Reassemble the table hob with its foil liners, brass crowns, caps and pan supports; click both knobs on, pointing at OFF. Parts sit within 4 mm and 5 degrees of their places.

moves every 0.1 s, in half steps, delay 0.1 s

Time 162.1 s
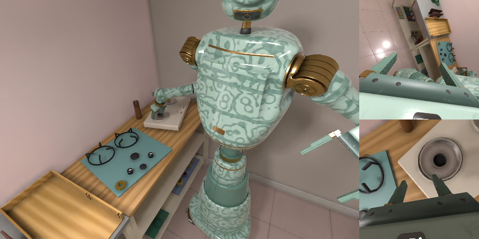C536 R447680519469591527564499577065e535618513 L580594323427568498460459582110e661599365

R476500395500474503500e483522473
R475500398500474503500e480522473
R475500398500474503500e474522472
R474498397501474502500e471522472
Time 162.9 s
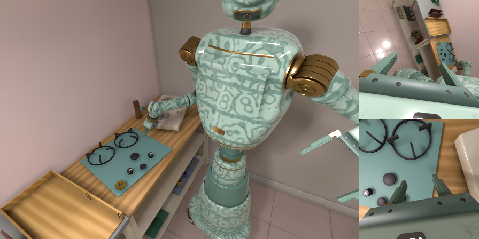C536 R436680474458590514529499596065e525629500 L580594323427568498460459582110e661599365

R475498398500474503500
R475500398500474503500
R476500395500474503500e457514455
R477498397500474503500e458512452
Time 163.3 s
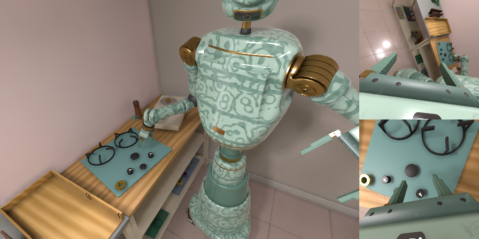C536 R431680451454589506510499600065e515632492 L580594323427568498460459582110e661599365

R477498397498474501500e456508453
R475498398498474501500e452504454
R475498398497474503500e450502453
R475500398498474504500
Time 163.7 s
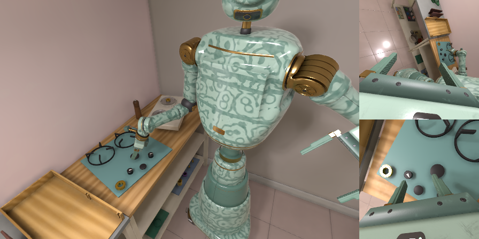C536 R426680428453588496490499599065e505634481 L580594323427568498460459582110e661599365

R477504397500476503500
R478514401498478501500
R481536412497484500500
R483554429497492500500
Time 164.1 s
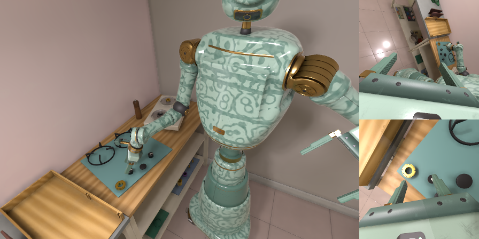C536 R420683406453587488473499596065e494633469 L580594323427568498460459582110e661599365

R480558451
R481554474
R485538489
R490522498
